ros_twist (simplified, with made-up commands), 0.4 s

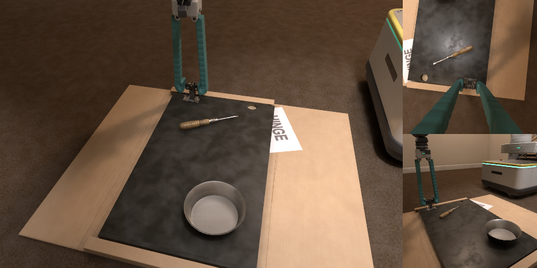R 953 69 75, 0 0 -100, 100 0 0, 52. Camera 691 913 681, 19 -70 -69, -97 -24 -2

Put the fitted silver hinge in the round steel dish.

twist: {linear: {x: 0.000, y: 0.000, z: 0.050}, angular: {x: 0.00, y: 0.00, z: 0.00}}
gripper: {position: 0.043}
